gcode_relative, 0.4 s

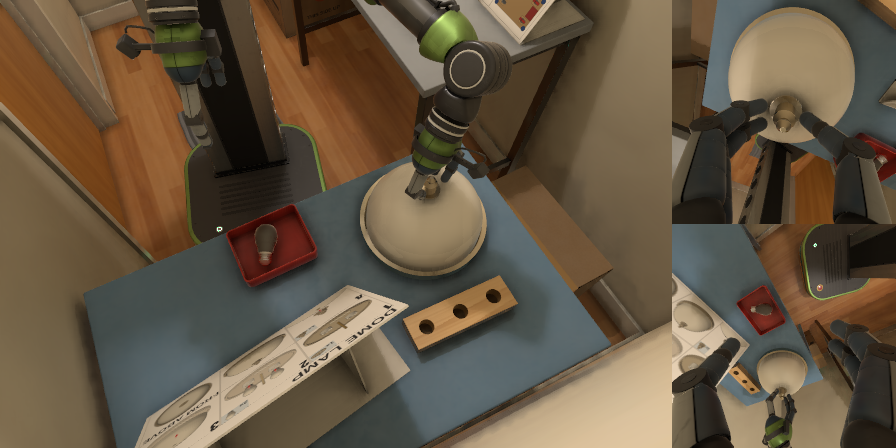R 418 52 331, 0 0 -100, -99 17 0, 100, tips 0 -59 146, 12 58 147, -12 58 147. L 516 386 151, -6 6 -100, 57 -82 -8, 35, tips 0 26 146, 12 -26 146, -12 -26 146. Base. Camera 933 168 868, -46 5 -89, 20 98 -5

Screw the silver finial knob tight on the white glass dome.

T1 G91 G1 X0.0 Y0.0 Z0.0 A0.0 B0.0 C0.0 S100.0
T2 G91 G1 X1.0 Y0.6 Z-0.8 A-0.1 B-0.1 C36.4 S35.0
